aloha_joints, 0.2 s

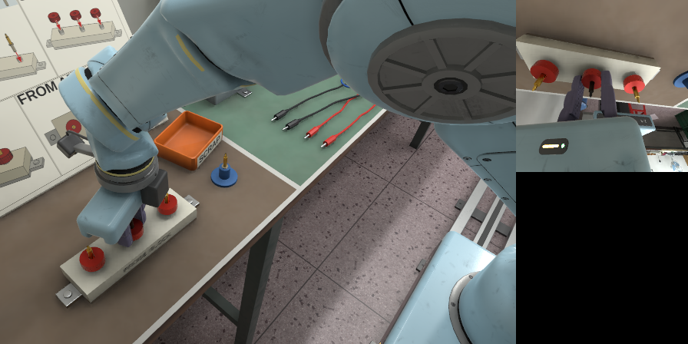R joints -53 45 -39 103 25 54 137, 521 232 46, 0 1 -100, 39 -92 -1, 26. Torso joints 463. Camera 232 410 490, 37 -58 -72, -78 -62 11
[-0.926, 0.785, -0.686, 1.794, 0.428, 0.944, 2.392, 0.36, 0.463]

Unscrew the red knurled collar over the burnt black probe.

[-0.835, 0.751, -0.545, 1.768, 0.303, 0.905, 2.024, 0.13, 0.463]
